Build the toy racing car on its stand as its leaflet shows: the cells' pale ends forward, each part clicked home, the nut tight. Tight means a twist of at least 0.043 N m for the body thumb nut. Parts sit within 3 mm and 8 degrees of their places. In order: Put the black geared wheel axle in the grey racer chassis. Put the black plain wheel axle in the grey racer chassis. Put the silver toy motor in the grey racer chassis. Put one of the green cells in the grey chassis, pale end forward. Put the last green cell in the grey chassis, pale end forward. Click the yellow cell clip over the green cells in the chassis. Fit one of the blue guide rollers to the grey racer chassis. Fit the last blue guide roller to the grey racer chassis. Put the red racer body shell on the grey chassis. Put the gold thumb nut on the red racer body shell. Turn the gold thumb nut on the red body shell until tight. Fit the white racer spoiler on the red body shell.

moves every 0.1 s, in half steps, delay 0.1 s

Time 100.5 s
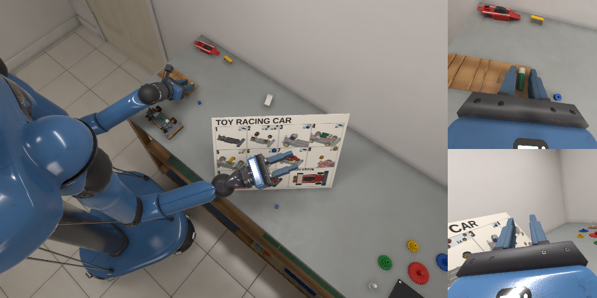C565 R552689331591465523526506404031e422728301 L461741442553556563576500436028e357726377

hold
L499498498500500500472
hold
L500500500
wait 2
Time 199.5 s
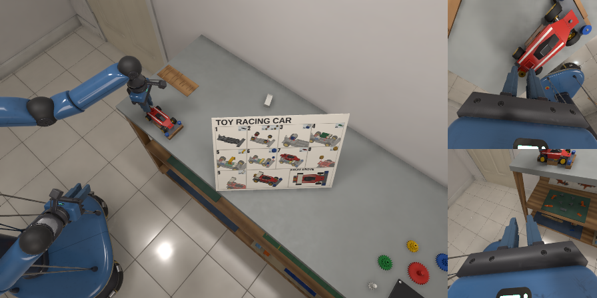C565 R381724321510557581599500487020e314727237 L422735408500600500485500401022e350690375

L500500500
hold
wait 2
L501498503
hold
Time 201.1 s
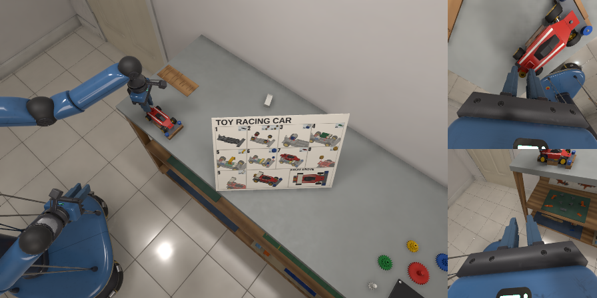C565 R381724321510557581599500487020e314727237 L422735408500600500485500401022e351689374

hold
hold
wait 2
L498500499500508500500
L498500499500544500500
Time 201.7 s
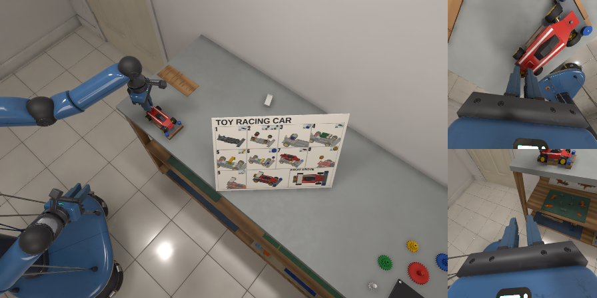C565 R381724321510557581599500487020e314727237 L422735408500600500485500401014e351689374

L499500502500582500500
L499500502500598500500
L499500502500602500500
L500500500500602500500
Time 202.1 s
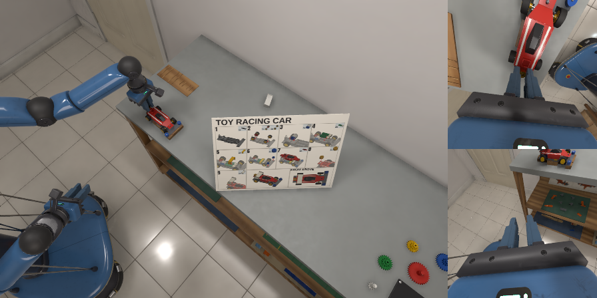C565 R381724321510557581599500487020e314727237 L422735408500600500438500421014e351690374

L500500500500602500500
L500500500500604500500
L499500502502604501500
L499500502502602501500
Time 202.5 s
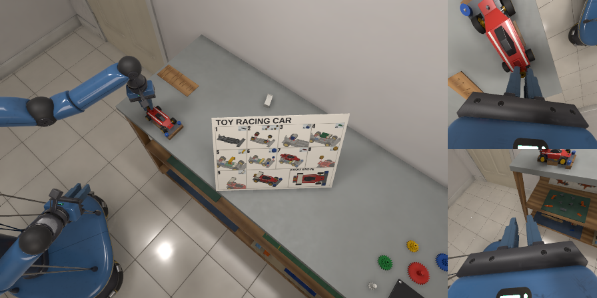C565 R381724321510557581599500487020e314727237 L422735408500600500401500488014e350690374

L500500500500602500500
L500500500500602500500
L500500500502602501500
L500500500502602501500
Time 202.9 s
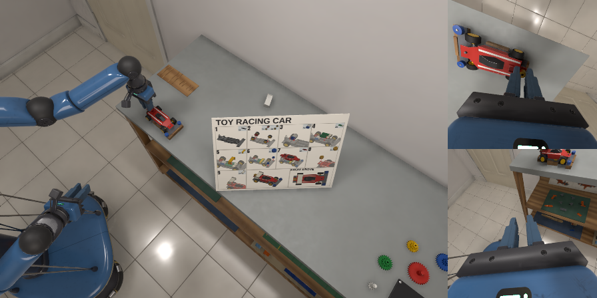C565 R381724321510557581599500488020e314727237 L422735408500600500421500561014e350690374

L500500500500604500500
L500500500500604500500
L500500500502602501500
L500500500502602501500
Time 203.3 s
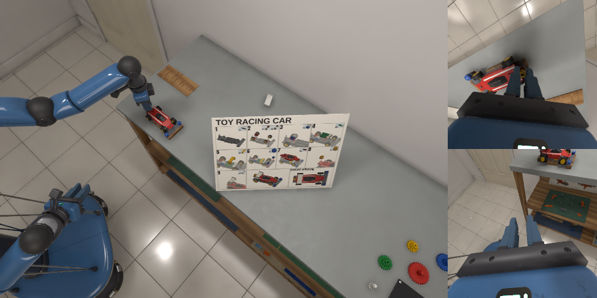C565 R381724321510557581599500488020e314727237 L422735408500600500487500599014e350690375

L500500500500604500500
L500500500500604500500
L498500499502602501500
L498500499502602501500
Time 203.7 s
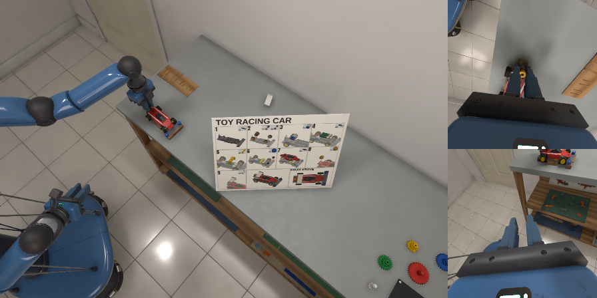C565 R381724321510557581599500487020e314727237 L422735408500600500552500585014e350690375

L500500500500602500500
L500500500500604500500
L500500500500604500500
L500500500500602500500
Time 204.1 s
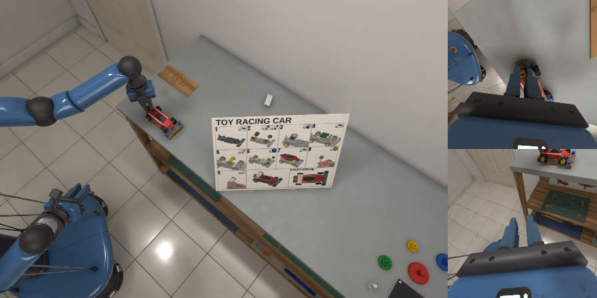C565 R381724321510557581599500487020e314727237 L422735408500600500597500524014e350690375

L500500500500602500500
L498500499500604500500
L498500499500596500500
L500500500500560500500
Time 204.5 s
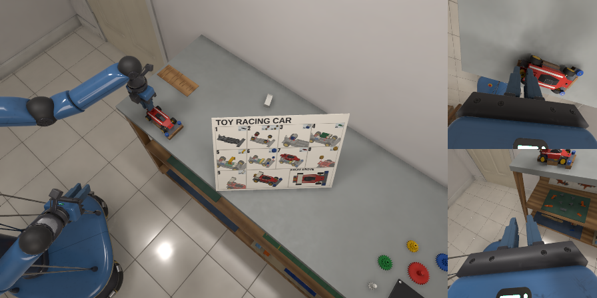C565 R381724321510557581599500487020e314727237 L422735408500600500580500440014e351690375

hold
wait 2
L500500500500500500515
L500500500500500500507
hold
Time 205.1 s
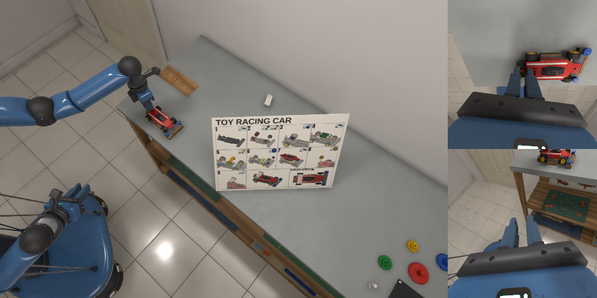C565 R381724321510557581599500487020e314727237 L422735408500600500562500422014e351689375

hold
hold
hold
L498498499
hold
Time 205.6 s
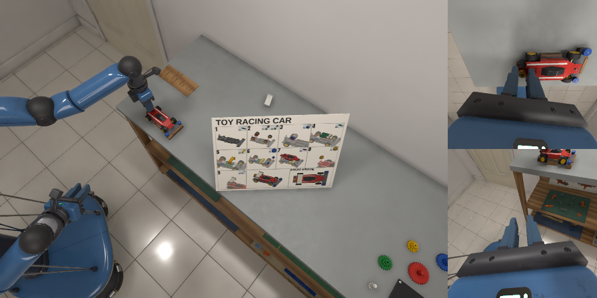C565 R381724321510557581599500487020e314727237 L422735408500600500562500422021e351689375

L500496500500476500500
L500498500500432500500
L500498500500400500500
L500500500500390500500
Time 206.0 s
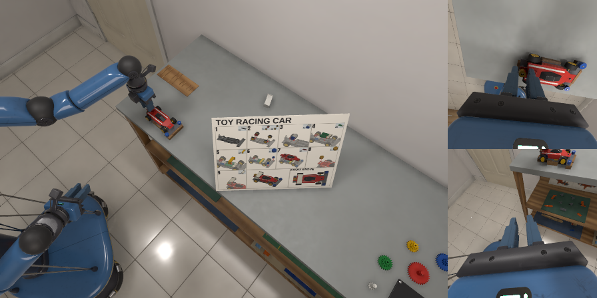C565 R381724321510557581599500487020e314727237 L422735408500600500585500447021e351689375

L500498500500390500500
L500500500500390500500
L500500500500390500500
L500500500500390500500
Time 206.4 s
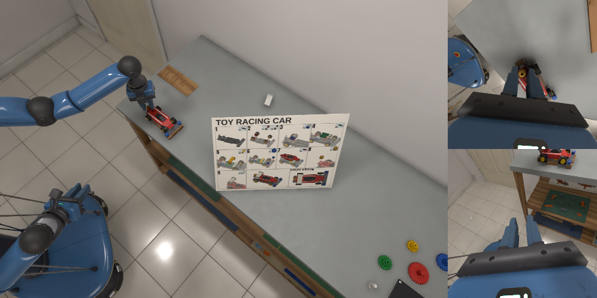C565 R381724321510557581599500487020e314727237 L422735408500600500596500527021e351690375

L500498500500392500500
L500498500500392500500
L498500499500390500500
L498500499500390500500
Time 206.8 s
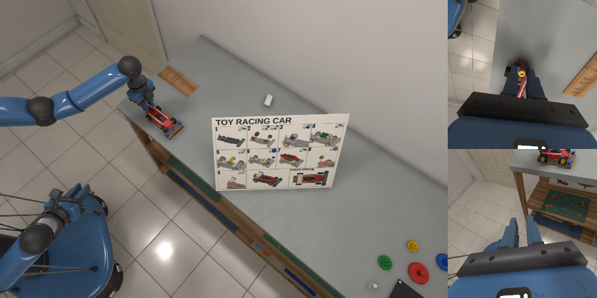C565 R381724321510557581599500487020e314727237 L422735408500600500545500589021e351689375

L500500500500390500500
L500498500500390500500
L500498500500390500500
L500500500499390497500
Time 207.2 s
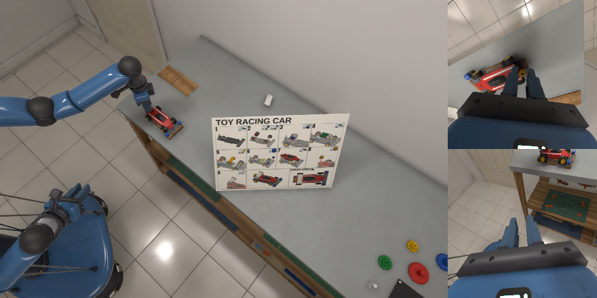C565 R381724321510557581599500487020e314727237 L422735408500600500464500593021e351689374

L500500500499390497500
L500500500500390500500
L500498500500390500500
L500498500498390499500
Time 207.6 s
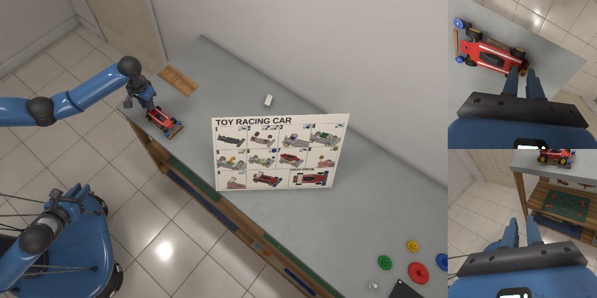C565 R381724321510557581599500487020e314727237 L422735408500600501407500536021e351690374

L498500499498392499500
L500500500500392500500
L500500500500390500500
L500498500500390500500
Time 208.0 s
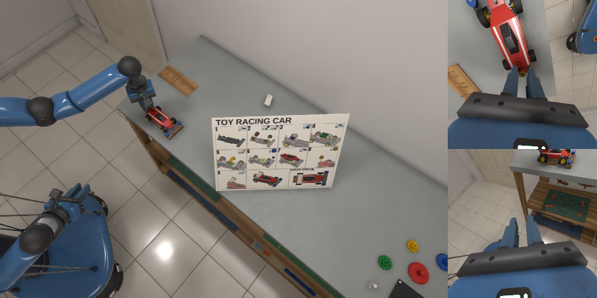C565 R381724321510557581599500487020e314727237 L422735408500600500410500456021e351690374

L498500499500390500500
L500500500500390500500
L500500500500390500500
L500498500501390498500
